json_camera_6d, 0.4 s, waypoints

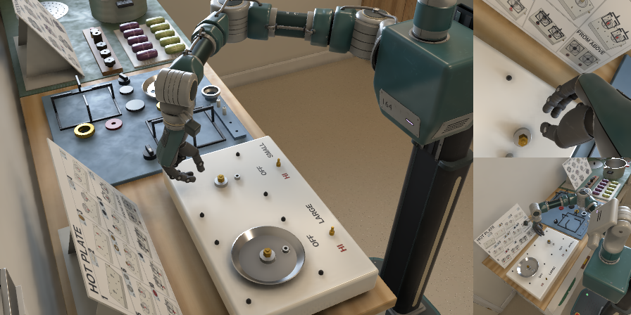R -96 32 1164, 51 51 69, -77 62 12, 13, tips 15 33 124, 23 61 126, 6 61 125, -10 40 66, -22 39 59. Base. Camera 1767, -2 -76 -65
{"arm": {"position": [-0.096, 0.032, 1.164], "rotation": [0.371, 0.593, -0.714, -0.773, 0.623, 0.116], "gripper": 0.013, "thumb": [0.015, 0.033, 0.124], "index": [0.023, 0.061, 0.126], "middle": [0.006, 0.061, 0.125], "ring": [-0.010, 0.040, 0.066], "little": [-0.022, 0.039, 0.059]}, "base": [0.000, 0.000, 0.000]}

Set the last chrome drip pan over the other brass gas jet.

{"arm": {"position": [-0.095, 0.032, 1.163], "rotation": [0.371, 0.594, -0.714, -0.773, 0.623, 0.117], "gripper": 0.012, "thumb": [0.015, 0.033, 0.124], "index": [0.023, 0.061, 0.126], "middle": [0.006, 0.061, 0.125], "ring": [-0.010, 0.040, 0.066], "little": [-0.021, 0.039, 0.059]}, "base": [-0.001, -0.028, 0.000]}
